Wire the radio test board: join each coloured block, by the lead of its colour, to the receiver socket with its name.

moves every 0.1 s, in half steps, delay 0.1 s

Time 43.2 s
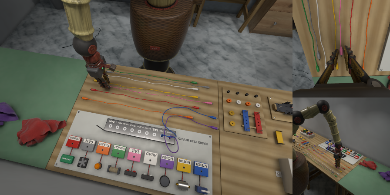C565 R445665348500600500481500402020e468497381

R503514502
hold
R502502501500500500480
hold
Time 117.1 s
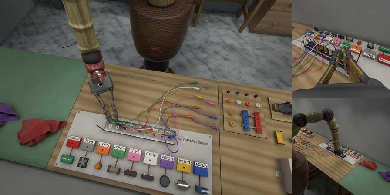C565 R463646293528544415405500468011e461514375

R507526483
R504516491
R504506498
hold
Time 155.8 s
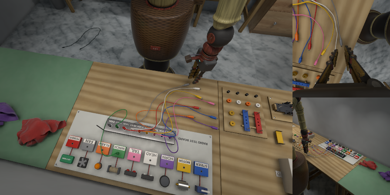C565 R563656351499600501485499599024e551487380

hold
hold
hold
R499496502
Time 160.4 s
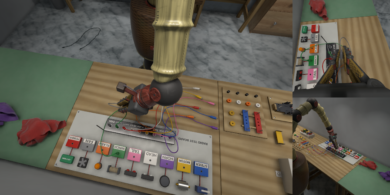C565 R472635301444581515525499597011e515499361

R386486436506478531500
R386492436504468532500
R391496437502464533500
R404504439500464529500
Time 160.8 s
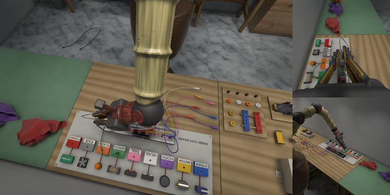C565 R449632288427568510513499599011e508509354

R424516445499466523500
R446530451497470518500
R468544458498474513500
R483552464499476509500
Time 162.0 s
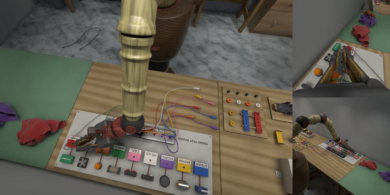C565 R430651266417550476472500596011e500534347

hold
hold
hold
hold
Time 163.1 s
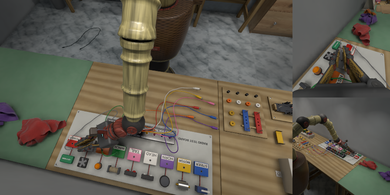C565 R431655266417550476472500596011e500536346

R504506505
R507506505
R511506505
R515506506
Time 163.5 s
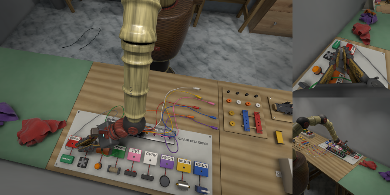C565 R431655266416549476472500596011e500537345

R519506508504498498500
R522506508
R523508509
hold
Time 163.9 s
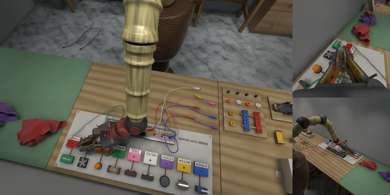C565 R432655266416548476472499596011e502537345

hold
hold
R505510503501500496500
hold
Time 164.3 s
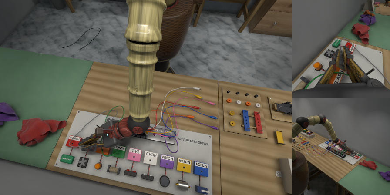C565 R434655267416548476472498596011e502537345

hold
hold
R501508506
R498506506
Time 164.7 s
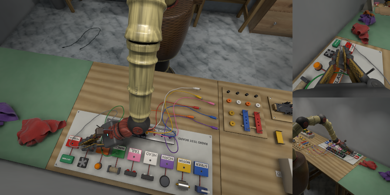C565 R434655267416548477472498596011e503537345

R497506505
R496506502
R497506501
R501506498
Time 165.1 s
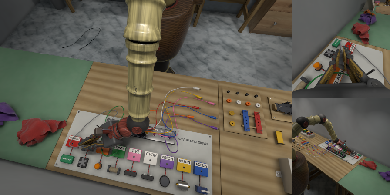C565 R434655267416549477472498596011e502536345

R503506499
R504506501
R506508502
R505508503
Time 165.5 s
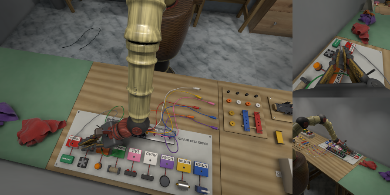C565 R434655267416549477473498596011e502537345

R502510504
R501512503
R501514503
hold
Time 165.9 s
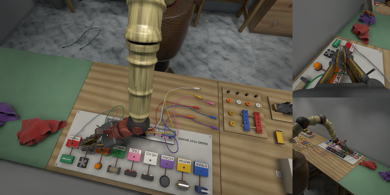C565 R434655267416548477472498596011e502537345

hold
R501520503
R499524504
R501530506
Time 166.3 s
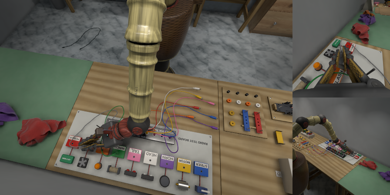C565 R434655267415548477473498596011e502538345

R504532505
R502528504
R499516502
R501516503
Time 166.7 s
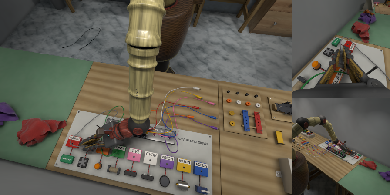C565 R434658267415548477473498596011e502540344

R502516504
hold
R501516503
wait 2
R501504503
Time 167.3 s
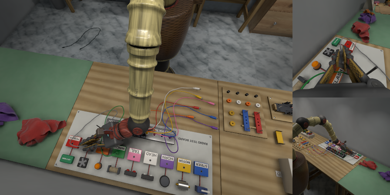C565 R434658267416548477473498596011e502540344

R501496503
R501494503
R501494503
hold
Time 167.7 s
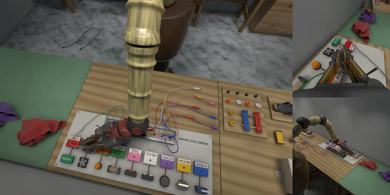C565 R434658267416550477472498596011e502538345

hold
R501494503500500500510
R501496503500500500507
hold
hold
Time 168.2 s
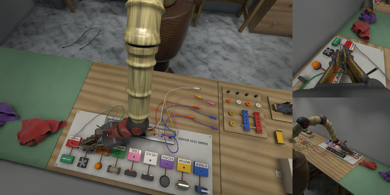C565 R434658267416550477472498596013e502538345

hold
hold
hold
hold
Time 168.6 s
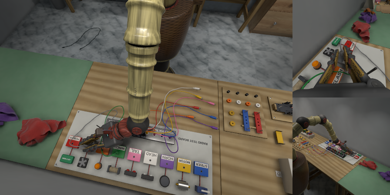C565 R434658267416550477472498596018e502538345

hold
R507490505498500499500
R517480507497500498500
R536466511497500498500
R552454516498500496506
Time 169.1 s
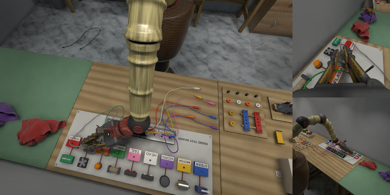C565 R436656268417550476472499596018e503536345

R568438521501500491500
R575424525505500486500
R584422529506504480500
R589432537507508476500
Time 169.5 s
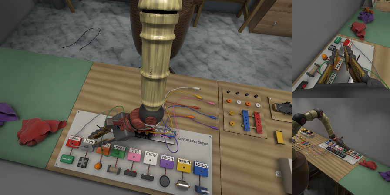C565 R450643272420556476471500596024e510522349

R597450545508512471500
R602468556509516470500
R608482562507522468500
R611488564506524467500
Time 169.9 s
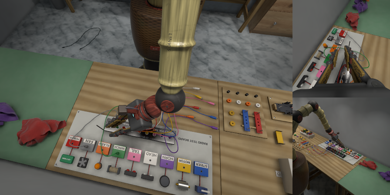C565 R470635281431571485480500598024e518505357

R612494567507524466500
R613496568505522465500
R613500568503520468500
R612504567502518470500
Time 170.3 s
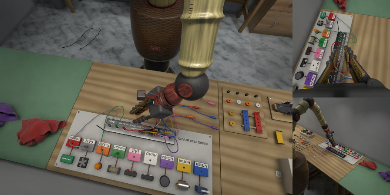C565 R493634294447584497495500600024e524495363

R613514566500514471500
R611520564500512471500
R611524564501510474500
R611524564501510474500
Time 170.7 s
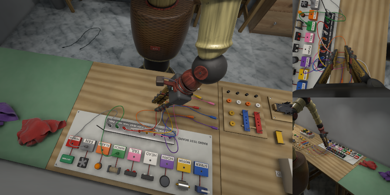C565 R515637307463593501504501600024e531489369

R611524564500510476500
R610524566498508474500
R611524564498508474500
R611526564498508474500
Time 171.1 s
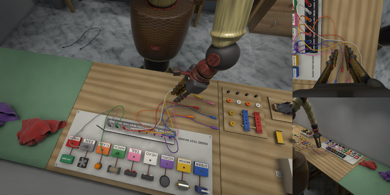C565 R537642320477597502510501599024e538487374

R609526563498508474500
R605526563497508476500
R598528558499508480500
R592530554499506484500
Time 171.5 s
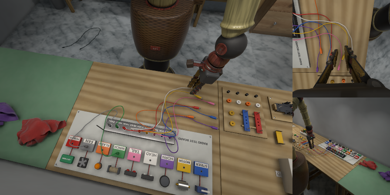C565 R559648332492600501516501599024e545486378

R579532545499504487500
R563530539498504492500
R542522527
R528512519501502496500
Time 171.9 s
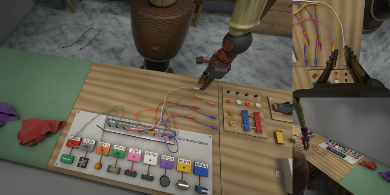C565 R574654340498600500519501598024e554489379

R513504509
hold
hold
hold
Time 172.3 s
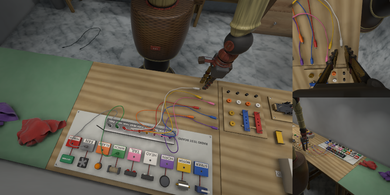C565 R576656342500600500520500598024e556490379

hold
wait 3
R484510506500500500496
R469524510
R454540514
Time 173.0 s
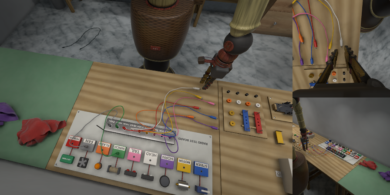C565 R576656342500600500520500598024e556491379

R453546511
R466544511
R484532506
R497514501
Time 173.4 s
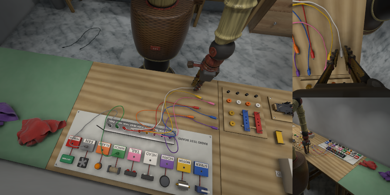C565 R567666344500600501520499598020e554497373

R499504502
R501500503498500499490
R501500503500500500480
R501500503500500500500
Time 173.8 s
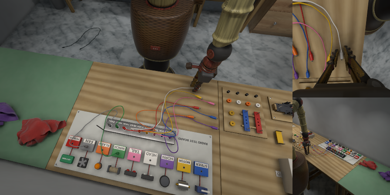C565 R567667344500600500520500598020e554498372

hold
hold
hold
hold
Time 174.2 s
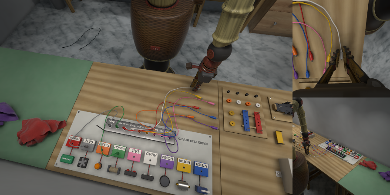C565 R567668344500600500519500598012e554498372

hold
hold
hold
R497486501
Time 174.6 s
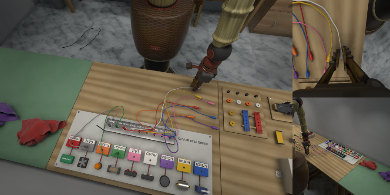C565 R567668344500600500519500598011e554498372

R495472497500502500500
R486450485501504503500
R475438476503506507500
R463432455503506514500
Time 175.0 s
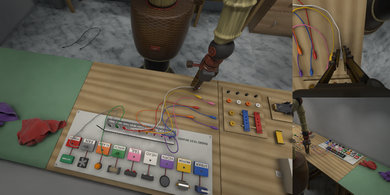C565 R566662342499600500521500598011e552495374

R448438438505506521500
R435446419505504528500
R427456408507502532500
R422462405508502535500
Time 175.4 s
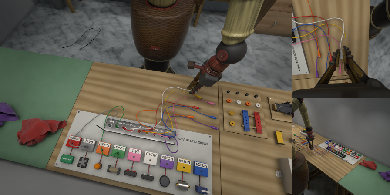C565 R555650329485599504524499597011e548490375

R422462405507502536500
R421462407507502536500
R422460405505502535500
R421462407508502535500
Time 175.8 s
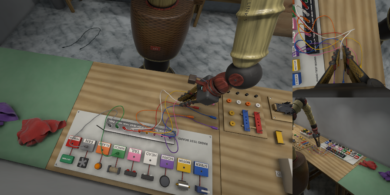C565 R540644310463592511526499596011e546496367

R422462405508500535500
R423468408508494535500
R424474409505488535500
R428488414505474535500
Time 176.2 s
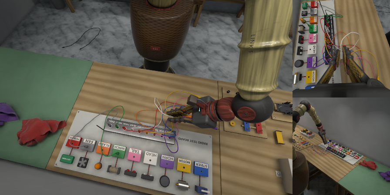C565 R525637291444581516525499597011e544508357

R431500416503462534500
R435514418501450534500
R438520421497442532500
R446528424495442528500
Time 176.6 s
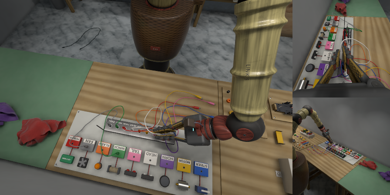C565 R511639273425566500500499600011e544520350

R456530430496446524500
R468536437495454518500
R478540444495460514500
R487536452494468508500
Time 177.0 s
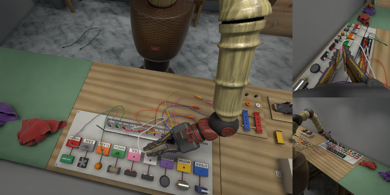C565 R503645259420554473467499594011e543528348

R493532461497476505500
R497522473498482503500
R499514484499488502500
R499504494
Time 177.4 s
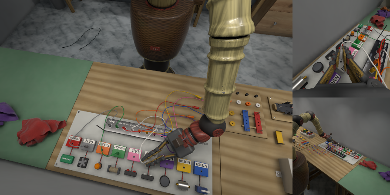C565 R502651252423550460453499588011e541535346

R497500501
hold
hold
hold
hold
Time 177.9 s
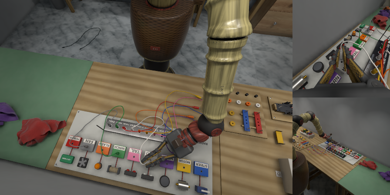C565 R502652251424550459452500588011e541535345

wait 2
R501506503
R502516504
R502518504
R501512503
R499508504
